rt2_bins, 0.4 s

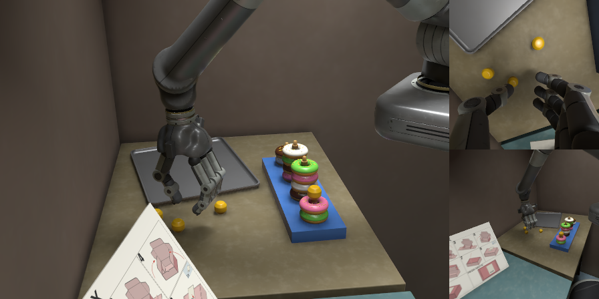R 455 419 87, -3 -1 -100, -97 -26 4, 41, tips 0 -33 176, 30 31 178, 0 31 178, -30 31 178. Camera -207 1144 629, 56 -72 -40, -80 -60 -3

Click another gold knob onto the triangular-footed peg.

0 145 139 110 128 127 135 187 128 128 128 128 128 128 128 128 128 128 128 128
